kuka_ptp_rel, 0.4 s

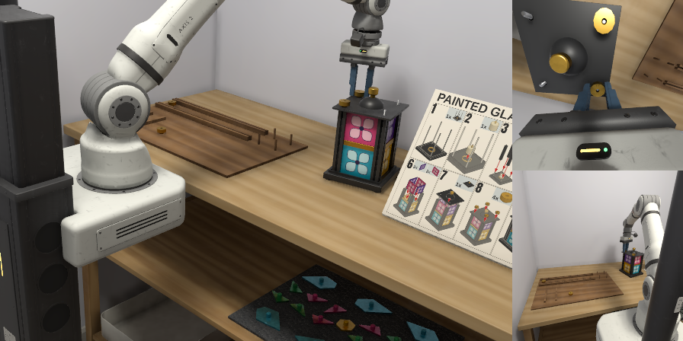R joints 18 37 76 0 67 140, 659 -190 202, 0 0 -100, -38 92 0, 25. Torso joints 508. Base. Camera -669 -1005 626, 70 60 -39, 67 -74 6

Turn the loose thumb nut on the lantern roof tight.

PTP_REL {A1 -0.03, A2 0.01, A3 -0.11, A4 -0.05, A5 0.11, A6 18.87}
GRIP(40.4)
